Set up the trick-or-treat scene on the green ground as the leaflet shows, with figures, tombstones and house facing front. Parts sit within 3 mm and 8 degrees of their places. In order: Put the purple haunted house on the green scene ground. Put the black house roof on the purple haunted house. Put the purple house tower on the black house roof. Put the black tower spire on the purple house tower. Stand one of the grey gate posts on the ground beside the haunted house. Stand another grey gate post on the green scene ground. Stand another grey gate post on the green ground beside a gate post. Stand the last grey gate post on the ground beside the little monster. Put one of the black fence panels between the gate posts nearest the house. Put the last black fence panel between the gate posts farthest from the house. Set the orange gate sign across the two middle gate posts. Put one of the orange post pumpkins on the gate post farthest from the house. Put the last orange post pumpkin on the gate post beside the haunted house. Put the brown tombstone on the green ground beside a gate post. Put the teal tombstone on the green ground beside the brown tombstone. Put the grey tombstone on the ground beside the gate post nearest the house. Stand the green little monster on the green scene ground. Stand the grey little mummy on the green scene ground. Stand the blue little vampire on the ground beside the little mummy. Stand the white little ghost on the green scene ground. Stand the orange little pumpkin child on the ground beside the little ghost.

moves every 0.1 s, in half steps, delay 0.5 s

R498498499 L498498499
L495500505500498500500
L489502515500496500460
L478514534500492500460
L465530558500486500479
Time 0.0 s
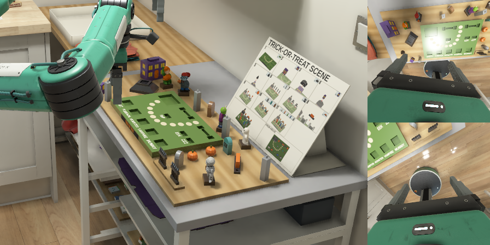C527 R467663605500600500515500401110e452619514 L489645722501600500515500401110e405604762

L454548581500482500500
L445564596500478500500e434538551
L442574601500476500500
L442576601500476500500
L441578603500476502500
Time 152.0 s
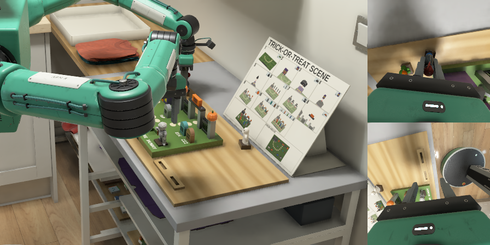C527 R496685608500600500408501460060e478630517 L513717746501600500508500400021e428636776

L498424499e496470499
L498410499e494470499
L500406498e497468497
L499406496e499466494
L499406496
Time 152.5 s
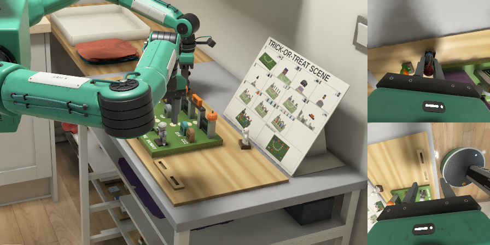C527 R497685608500600500408500460060e478630517 L513714746501600500508500400021e428634776

L496406493500502500500
L494406483500506500500
L489410462500516500500
L481422439500526502500e510464483
L475444415500536502500e514470482
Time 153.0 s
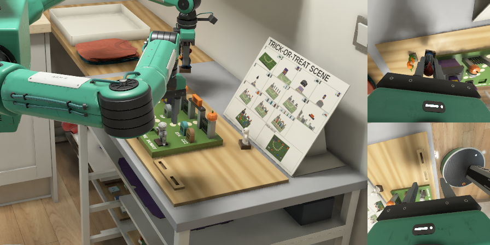C527 R497685608500600500408500460060e478630517 L513692746501600500508500400021e425625777

L469464398500542500500e520478481
L467484389500546500500e524484480
L466496387500548500500e533486473
L466510385500548502500
L466522387499546502500
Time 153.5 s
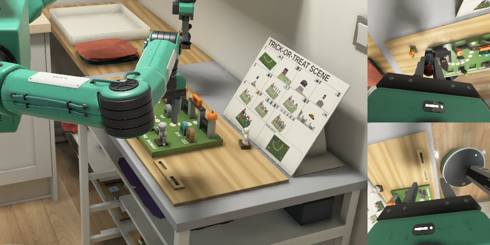C527 R497685608500600500408500460060e478630517 L511669739501600500497500400021e424617775

L466540387498546500500
L466556387498548500500e554512460
L464568387500548500500e560512450
L466574387500548500500e563522447
L468578395498544500500e564532443
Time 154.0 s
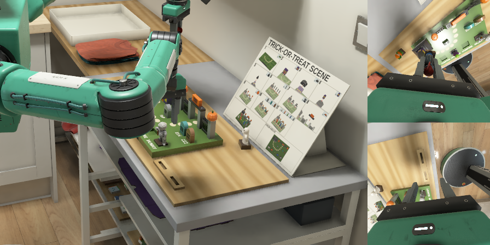C527 R496685608500600500408500460060e478630517 L503665710501600501456501410021e431612769

L470578404498540500500e560532442
L476578426500532500500
L481576449500522500500
L489568474498512500500
L496560493
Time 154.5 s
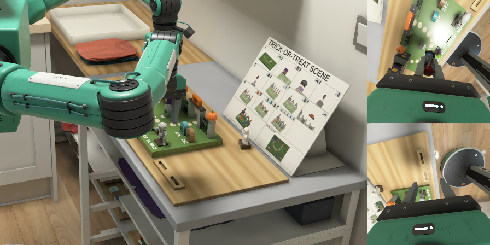C527 R497685608500600500408500460060e478630517 L494681680501600501422501437021e445616758

L498542500
L498524500
L498508500
L498502500
hold
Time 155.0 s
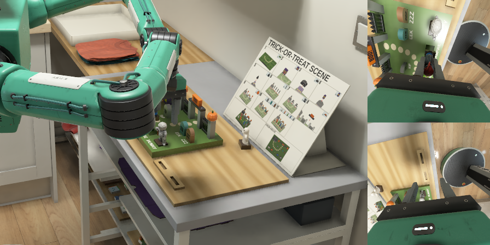C527 R497685607500600500408500460060e478630517 L489701662500600501409500459021e457625746

hold
hold
L496502501
L496506501500500498500
L499508502
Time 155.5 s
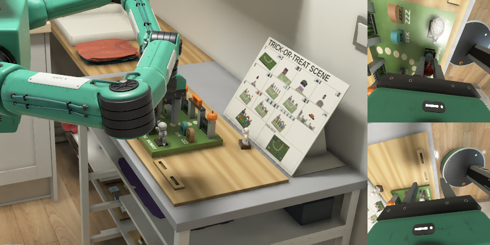C527 R497685607500600500408500460060e478630517 L489708662500600500409500459021e458629746

L499508502
L498508500
L498508500e503500495
L498506500
L498506500
L498508500
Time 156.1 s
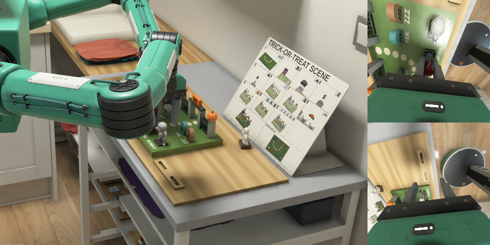C527 R497685607500600500408500460060e478630517 L489710662501600500409501459021e458630746

L498508500
L498504500
L498502500500500500510
hold
hold
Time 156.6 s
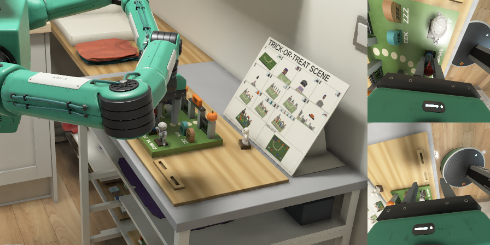C527 R497685607500600500408500460060e478630517 L489712662501600500409501459021e458630746

hold
hold
hold
L498484500
L498466500
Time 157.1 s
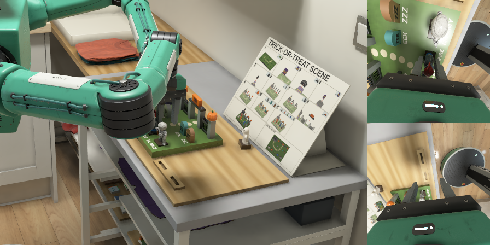C527 R497685607500600500408500460060e478630517 L489714662501600500409501459031e458631746

L498438500
L500420500500500500504
L514418499500502500500e493460498
L534432496500504500500e501468487
L566458492500508500500e514488474
L592482490500512500500e527508460
L611496489500514500500e535516448
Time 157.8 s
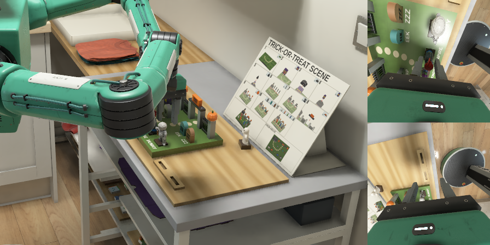C527 R497685607500600500408500460060e478630517 L489707662501600500409501459031e457628747

L619498489500514498500e537516440
L623500488500514498500e539522431
L624498486500514498500e540526420
L624500486500516498500e541530408
L623502488501516498500e535532399
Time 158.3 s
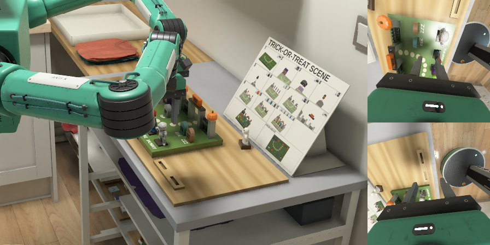C527 R496685607500600500408500460060e478630517 L502693661501600500407500465035e459622742

L615512490501514498500e531538390
L600524490499512496500e529546384
L572540493499508496500e521550400
L545552497501506498500
L520546499
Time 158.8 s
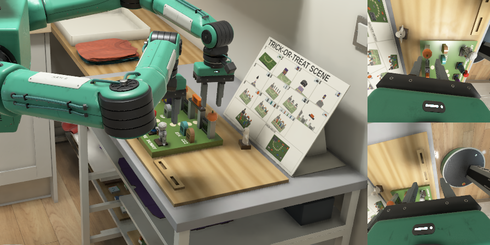C527 R497685607500600500408500460060e478630517 L535692658500600499403500477035e469628723

L504532501
L499514502
hold
hold
hold
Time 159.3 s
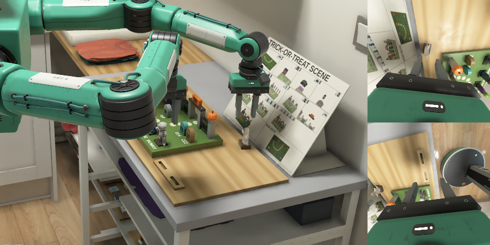C527 R497685607500600500408500460060e478629517 L558700655500600499401500487035e475638697

hold
hold
L493496504
hold
hold
hold
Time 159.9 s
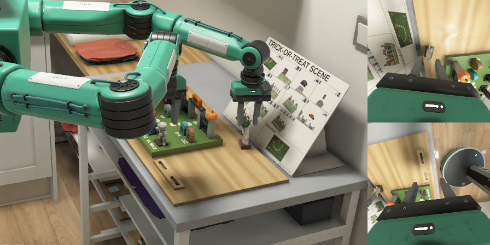C527 R497685607500600500408500460060e478629517 L559705655501600500401501487035e475641695

L496502501
L499506502500498500500
L499520502
L496534501
L496546501
L497550503
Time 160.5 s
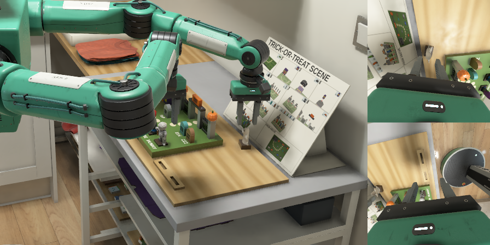C527 R497685607500600500408500460060e478629517 L559705655501600500401501487035e475641696

L497538503
L496524501
L496510501
L496504501
hold
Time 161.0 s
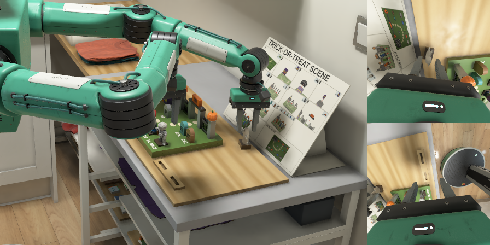C527 R497685607500600500408500460060e478629517 L559712655500600500401500486035e475645695

hold
L496498501500498498465
hold
L495496503500500500500
hold
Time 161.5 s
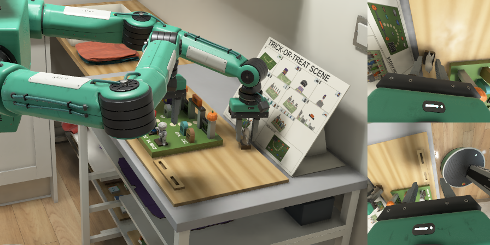C527 R497685607500600500408500460060e478629517 L559718655500600500401501486035e475649694

hold
hold
L496484501
L497466503e499480496
L491438506
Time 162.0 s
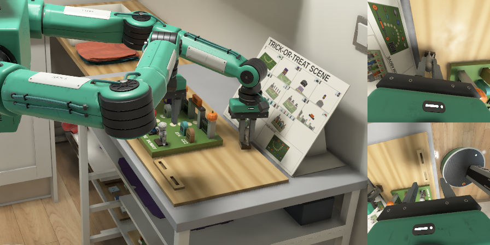C527 R497685607500600500408500460060e478629517 L559718655501600500401501486016e475649694

L481416513500498500500
L459406525500496500500
L438404540498494500500e483434599
L416410553498494500500e469430617
L398424562500492502500e458442622
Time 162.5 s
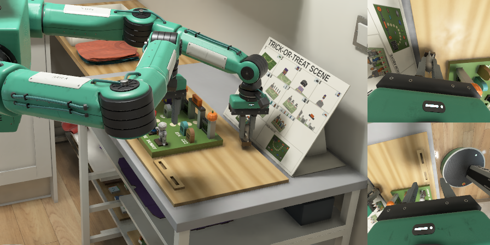C527 R497685607500600500408500460060e478629517 L559714655501600500401501486016e475647695

L391452566500490502500e449458620
L391478566499490502500
L391492566499490502500
L391498568500490502500
L389500568500490502500e434494590
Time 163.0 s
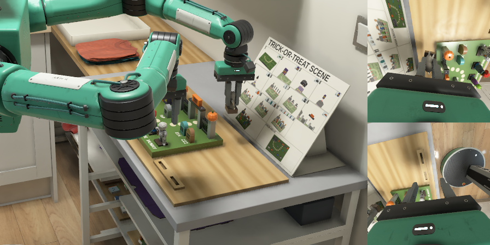C527 R497685607500600500408500460060e478630517 L545691664502600500402502482016e471630718

L389500566500490502500e426490586
L390500564500490502500
L390506564499490502500
L391522566499490502500
L391540566500490502500e410524571
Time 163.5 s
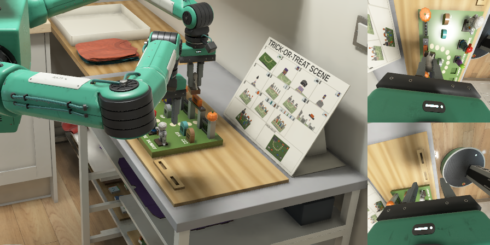C527 R497685607500600500408500460060e478630517 L517686682502600500404502473016e455623748

L394560563500490502500e412534563
L401572559500492502500e413540556
L417576547500494502500e428540542
L438566534500494500500
L464548519
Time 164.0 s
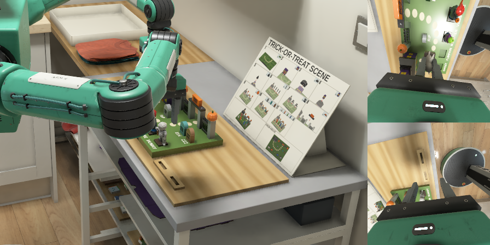C527 R497685608500600500408500460060e478630517 L488689699502600499407502464016e433624771

L483528508
L494512501
L498502499
hold
hold
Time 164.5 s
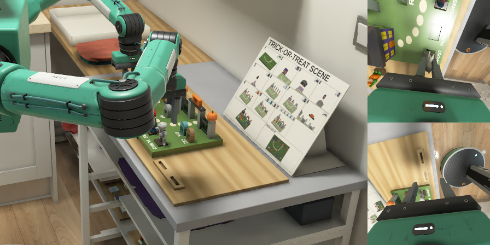C527 R496685608500600500408500460060e478630517 L467707712502600500409502458016e412633784

hold
L500498498
L501498496
L501498496
hold
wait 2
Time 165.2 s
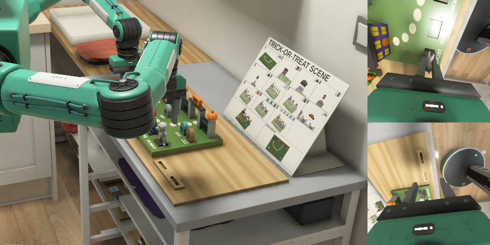C527 R497685608500600500408500460060e478630517 L466710713502600500409501458016e410635785

L498502499
L498506499
L498506500
L500506500
L500508500
L498508499
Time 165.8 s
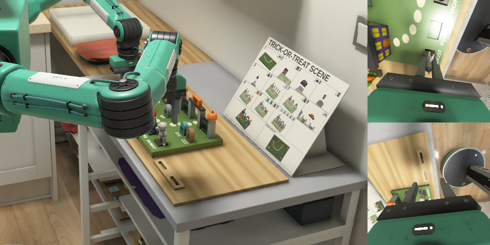C527 R497685608500600500408500460060e478630517 L467710712502600500409501458016e411635785

L498506499
L498506499
L500508498
L500508498
L498506499
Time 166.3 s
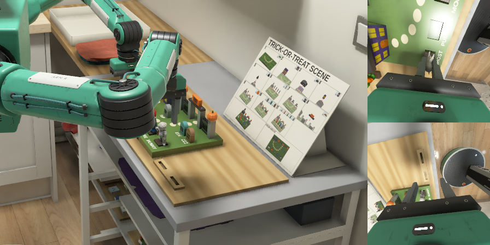C527 R497685608500600500408500460060e478630517 L467713713502600500409501458016e411636785

L498502500500500502510
hold
hold
hold
hold
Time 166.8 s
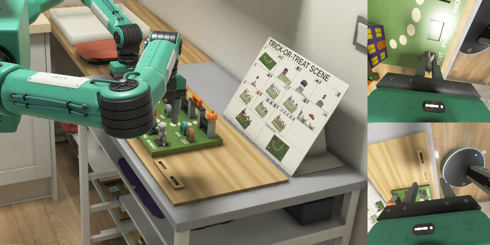C527 R497685608500600500408500460060e478630517 L467715712502600500409501458016e412637785

hold
L498482499
L500464498
L500440500501498498500e494474499
L502426508502492500513e490470500
L515438527500472500500e481480505
L531464550500450500500e479494507
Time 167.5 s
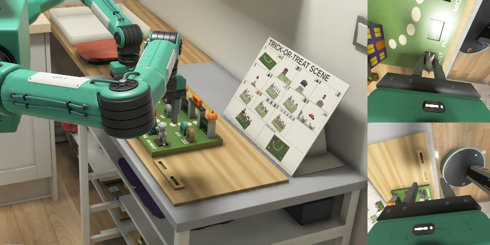C527 R497685608500600500408500460060e478630517 L467715713501600500409500458026e412637784

L547484575500428500500e479500507
L560494592500410500500e483502506
L564498602500402500500e487502505
L565498604500400500500
L567496603501400498500
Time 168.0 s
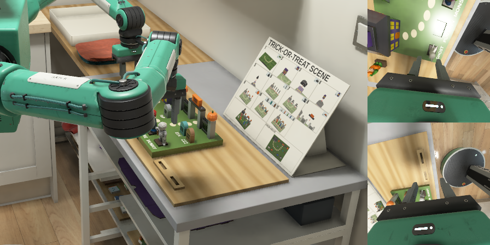C527 R496685607500600500408500460060e478630517 L469701716501600500416501446039e409632785

L564496602501402498500
L554496588502414500500
L543498568502432500500e521496493
L526500539501460498500e519496493
L512500516501482498500e511494495
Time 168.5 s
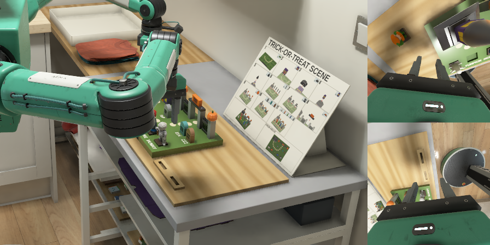C527 R497685608500600500408500460060e478630517 L486700742501600500485500401039e404632787

L501500504e508502498
Le504502499
L498500499500500500500
hold
hold
